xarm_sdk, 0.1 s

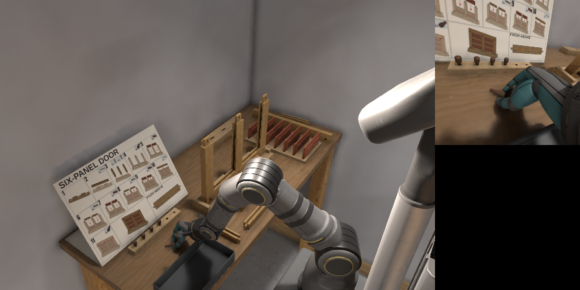R 549 60 12, 32 39 -86, 78 -63 0, 9, tips 14 24 104, 13 55 105, 5 36 62. Base. Camera -64 662 979, 48 -67 -56, -81 -58 0
arm.set_servo_cartesian([548.7, 59.6, 12.1, 179.9, -30.4, 50.8])
arm.set_gripper_position(95)
arm.move_thumb(13.5, 24.0, 104.4)
arm.move_index(12.9, 54.7, 105.3)
arm.move_middle(5.4, 36.3, 62.3)
base.move(0.0, 0.0, 0.0)

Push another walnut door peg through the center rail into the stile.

arm.set_servo_cartesian([549.0, 59.5, 11.6, 179.9, -30.4, 50.9])
arm.set_gripper_position(36)
arm.move_thumb(12.5, 28.0, 104.4)
arm.move_index(12.8, 50.1, 105.3)
arm.move_middle(5.4, 36.3, 62.4)
base.move(-0.1, 0.2, 0.0)
